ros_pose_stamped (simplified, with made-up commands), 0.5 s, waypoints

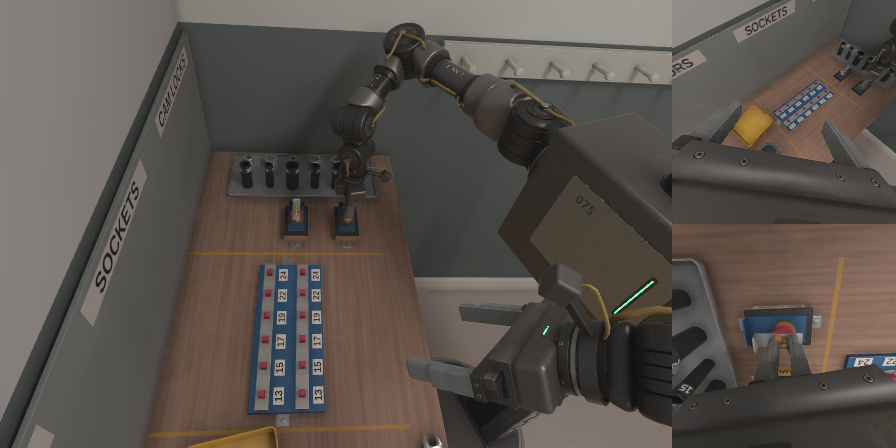R 313 -499 87, 0 0 -100, 13 99 0, 15. L 472 62 515, 47 -63 -62, -88 -40 -26, 110. Base. Camera 689 191 935, -29 -58 -76, -93 36 7
right_pose: {position: {x: 0.3129, y: -0.4990, z: 0.0873}, orientation: {x: -0.066, y: -0.998, z: 0.002, w: 0.001}}
right_gripper: {position: 0.0150}
left_pose: {position: {x: 0.4720, y: 0.0622, z: 0.5154}, orientation: {x: 0.725, y: -0.535, z: 0.414, w: 0.126}}
left_gripper: {position: 0.1100}
base: {forward: 0.0000, left: 0.0000, turn_left: 0.000}

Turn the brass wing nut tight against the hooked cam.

right_pose: {position: {x: 0.3122, y: -0.4994, z: 0.0910}, orientation: {x: -0.078, y: -0.997, z: 0.002, w: 0.001}}
right_gripper: {position: 0.0358}
left_pose: {position: {x: 0.4719, y: 0.0622, z: 0.5154}, orientation: {x: 0.725, y: -0.535, z: 0.414, w: 0.126}}
base: {forward: 0.0001, left: 0.0000, turn_left: 0.000}
